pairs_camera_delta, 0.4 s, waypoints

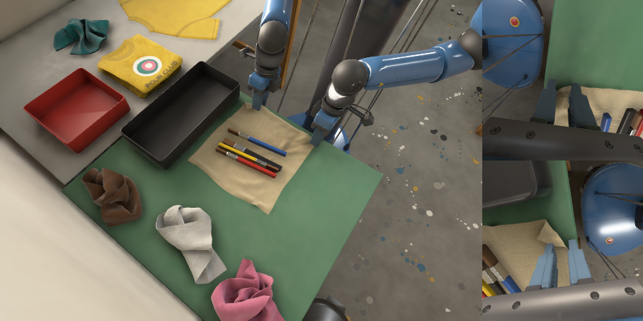R 57 -180 868, -9 56 82, 60 -63 49, 20. L 223 -64 808, -9 56 82, -60 63 -50, 21. Base. Camera 1503, 1 -47 -88

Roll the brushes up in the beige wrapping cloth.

R: position x=+0 y=+0 z=-1 grip=+10 | L: position x=+0 y=+0 z=+0 grip=+8 | base forward=+0 left=+0 turn_left=+0.0
